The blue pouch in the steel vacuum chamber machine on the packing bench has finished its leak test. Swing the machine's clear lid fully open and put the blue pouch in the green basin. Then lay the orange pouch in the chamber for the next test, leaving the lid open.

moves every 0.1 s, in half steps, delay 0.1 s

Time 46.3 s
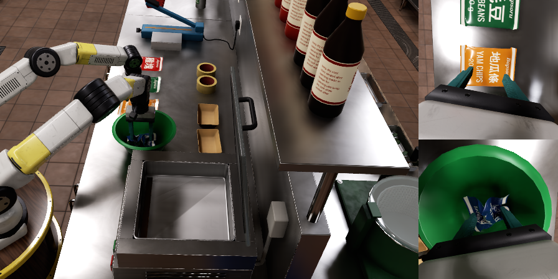C541 R454791574500600500400500498065e432687496 L442792634503597522599500484081e368705570

R497396492e489466478 L509546513
R498390486 L501534512503500499460
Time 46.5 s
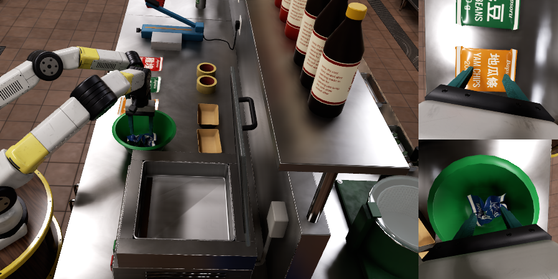C541 R454782574500600500400500498065e430682494 L444798636504596526599500485081e370709570

R499390479 L497522505502500501460
R497390476 L498512499500500500460
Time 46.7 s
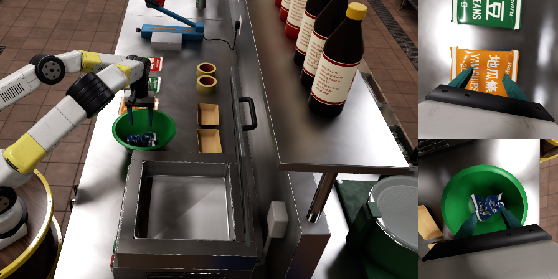C541 R454770572501600500400501498065e428678490 L444802638504596527599500485081e371713570

R498396465 L498510499499500497460
R499404450 L497508496501500498490
